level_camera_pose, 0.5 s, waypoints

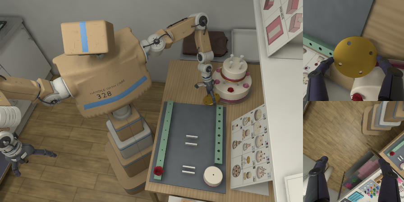R -555 835 329, 0 100 0, 88 0 48, 126, tips 0 -74 146, 0 74 147. L 259 1246 891, 21 93 -30, -13 33 93, 107, tips 0 67 146, 0 -57 147. Base. Camera 1322, -9 81 58, 99 11 0
R361709332500600500588500548126t500500500i500500500 L565812473521593470487533593107t500500500i500500500 B500500500

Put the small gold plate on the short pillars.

L541808431508600500449505586092t500478503i500529500
